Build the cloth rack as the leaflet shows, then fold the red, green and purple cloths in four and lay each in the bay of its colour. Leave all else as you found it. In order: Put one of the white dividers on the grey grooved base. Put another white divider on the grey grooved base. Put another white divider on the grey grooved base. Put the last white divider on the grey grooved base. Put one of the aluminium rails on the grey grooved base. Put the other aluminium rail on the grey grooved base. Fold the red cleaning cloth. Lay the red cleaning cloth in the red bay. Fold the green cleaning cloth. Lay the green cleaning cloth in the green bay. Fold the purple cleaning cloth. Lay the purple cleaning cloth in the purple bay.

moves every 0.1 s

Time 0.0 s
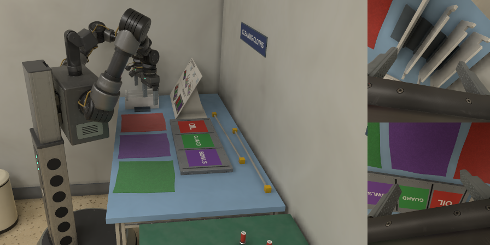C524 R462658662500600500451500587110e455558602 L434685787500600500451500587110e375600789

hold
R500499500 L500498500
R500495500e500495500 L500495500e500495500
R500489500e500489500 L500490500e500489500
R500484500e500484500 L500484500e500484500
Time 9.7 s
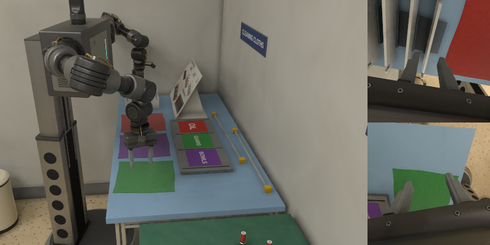C524 R463674539499600500408499460060e435576494 L436683772500600500512500401034e389587799

hold
hold
R500499500 L500499500
L501500500
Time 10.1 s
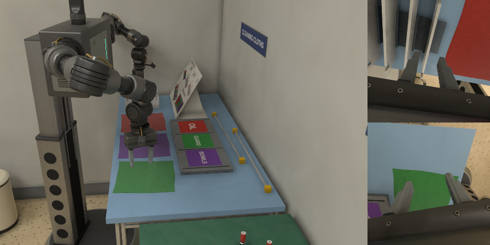C524 R463674539500600500408500460060e435576494 L436682772500600500512500401034e389587799

hold
hold
hold
hold
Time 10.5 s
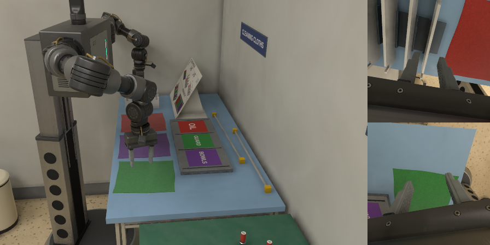C524 R463674539499600500408499460060e435576494 L437682772500600500512500401034e390587799

L502519500
R500500500 L505539501
L505549501
L503546501e537502502
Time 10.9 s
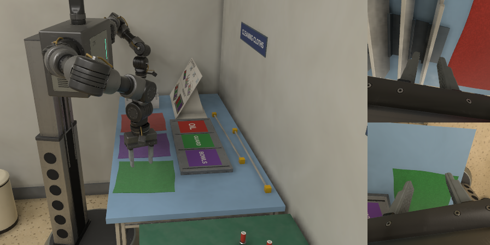C524 R463674539500600500408499460060e435576494 L438698772499600500512500401034e399588800

L500529501e526500500
L499511500
L499500499
hold
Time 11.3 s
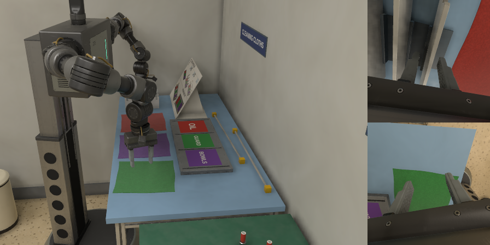C524 R463674539500600500408500460060e435576494 L438703772500600500512500401034e405588800

hold
L501500500500500500466
hold
hold
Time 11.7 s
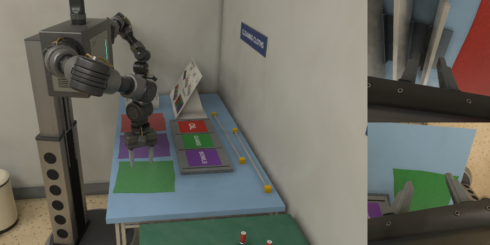C524 R463674539499600500408499460060e435576494 L438703772500600500512500401025e405588800

hold
hold
hold
hold
hold
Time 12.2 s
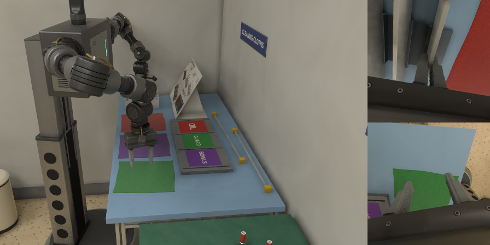C524 R463674539500600500408499460060e435576494 L438703772500600500512500401006e405588800

L500493500
L500481500
L500472500
L499468500
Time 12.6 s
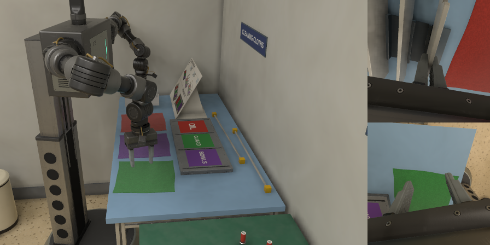C524 R463674539499600500408499460060e435576494 L438696772500600500512500401006e400586800

L506476490
L518489472
L528499458500500500500
L531501453
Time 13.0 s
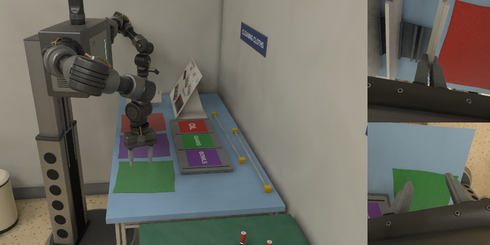C524 R463674539500600500408500460060e435576494 L444690763500600500512500401006e409587800

L530501453
L529501452
L528501452500500499500e571510478
L529501453
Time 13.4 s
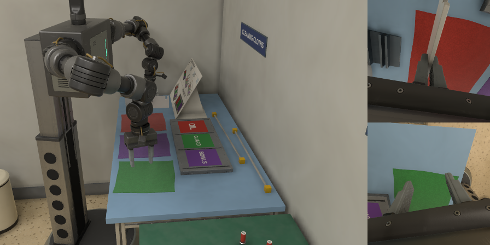C524 R463674539500600500408499460060e435576494 L456691743500600500512500401006e437592793

L531500454
L529501453
L529501453
L529501453
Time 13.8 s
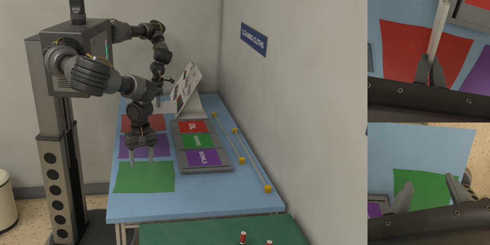C524 R463674539499600500408499460060e435576494 L468691724501600500512500401006e463596778

L529500453500500499500
L529500453e543500453
L529501453
L530501453
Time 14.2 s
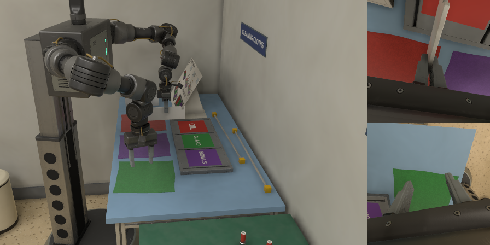C524 R463674539500600500408499460060e435576494 L480692704501600500512500401006e480597758

L529501453500500499500
L529501454
L529501454
L529500453
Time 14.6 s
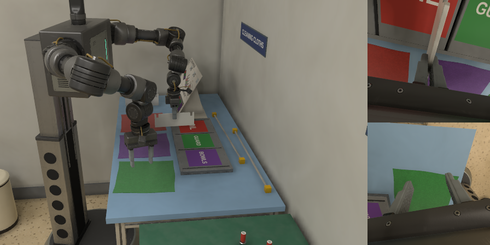C524 R463674539500600500408499460060e435576494 L492692685502600501512500401006e490598739

L529500453
L529501453
L529501454500500498500e510500453
L530501454e508498450
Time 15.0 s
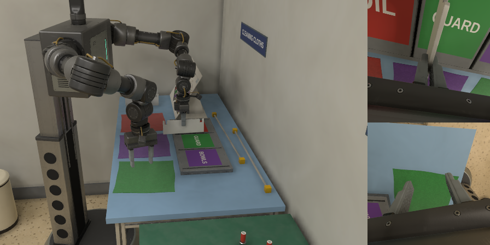C524 R463674539499600500408499460060e435576494 L504693665502600501512500401006e496599719

L530500454
L529500453
L529501453
L529501454
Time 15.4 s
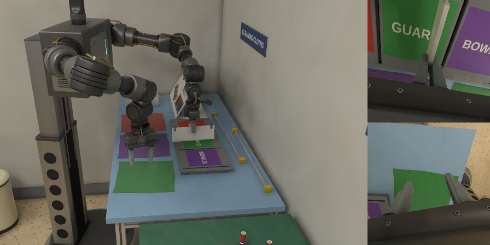C524 R463674539500600500408499460060e435576494 L516693645503600501512500401006e496599697

L523500464
L511500482
L503500496
L500500502499500499500
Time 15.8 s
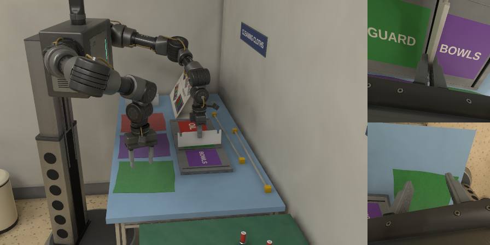C524 R463675538500600500408500460060e435576494 L522694635503600501512500401006e494599684

L500499502
R500500500
hold
L500502500
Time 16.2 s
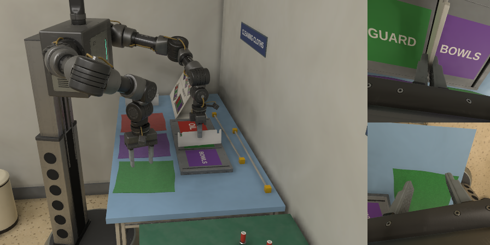C524 R463674539499600500408499460060e435576494 L522694636504600500512500401006e495599685

L501504501
L501506502
L502505501
L501505501
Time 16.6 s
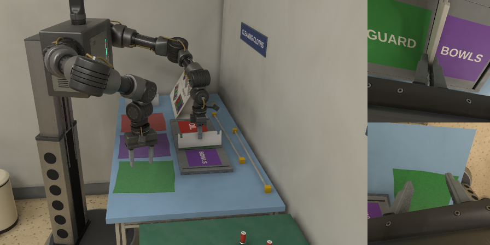C524 R463674539499600500408499460060e435576494 L522696636504600500512500401006e494601685

L501505500
L500506500
L500505500
L499505500
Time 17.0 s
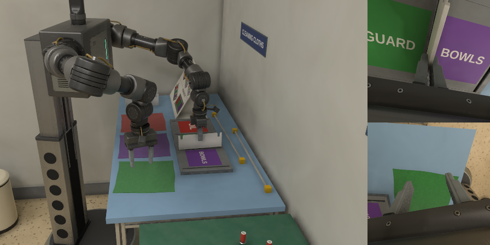C524 R463674539499600500408499460060e435576494 L522698636504600500512500401006e494602684

L498504500
L496503500
L495501500
L496502499500500501500
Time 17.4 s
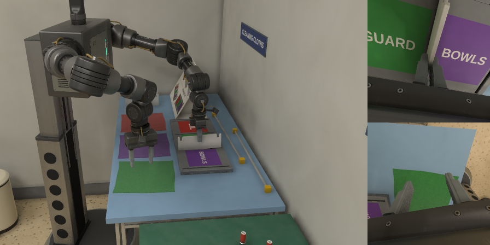C524 R463674539499600500408499460060e435576494 L522699636505600500512500401006e494603685

L497505499500500503500
L497506500500500504500
L498506500500500504500
L498506500500500503500
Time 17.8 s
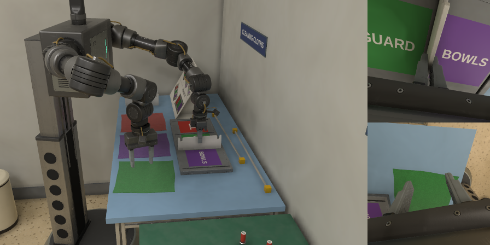C524 R463675539499600500408499460060e435576494 L522701636502600500512500401006e493605683

L498506500500500502500
L498506500
L498506500
L500500500
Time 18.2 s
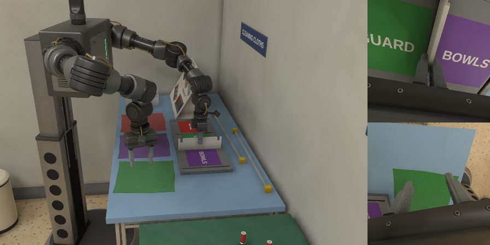C524 R463674539500600500408500460060e435576494 L522702636500600500512500401006e492606681

L498500500
hold
hold
hold
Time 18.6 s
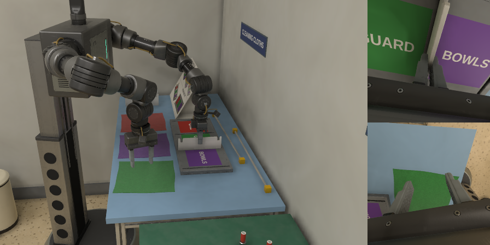C524 R463675539499600500408499460060e435576494 L522702636500600500512500401006e492605682

hold
L500499500500500500500
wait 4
L500500500500500500528
hold
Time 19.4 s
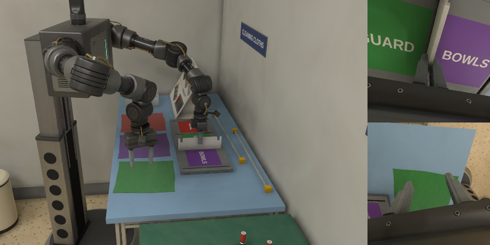C524 R463674539499600500408499460060e435576494 L522702636500600500512500401006e492605681

hold
hold
hold
hold
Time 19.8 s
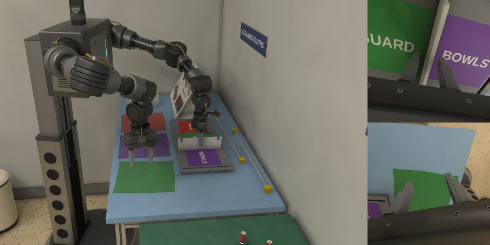C524 R463674539500600500408499460060e435576494 L522702636500600500512500401034e492605681

L499493500
L498479500500500501500
L498469500
L499465500
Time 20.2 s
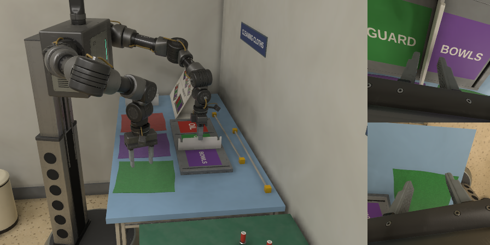C524 R463674539499600500408499460060e435576494 L522693636499600500512500401034e494601683

L493472511e507474519
L482484531e509480541
L473495548e507490559
L469499553
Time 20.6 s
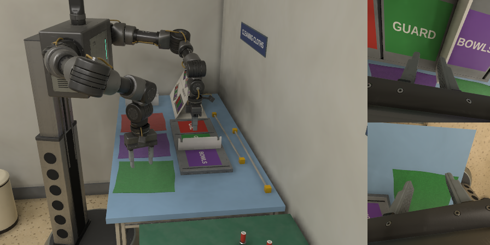C524 R463675538499600500408499460060e435576494 L514687649500600500512500401034e497593698

L469499553
L470499551
L469499551
L469499550
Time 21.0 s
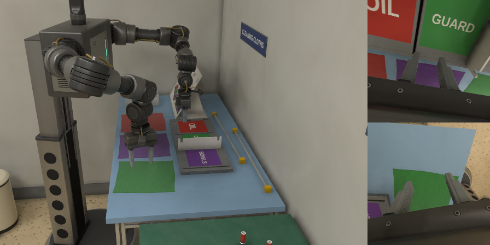C524 R463674539499600500408499460060e435576494 L502687671500600500512500401034e496593723

L470499551
L470499552e483496550
L469499552e479496552
L470498551e476497549
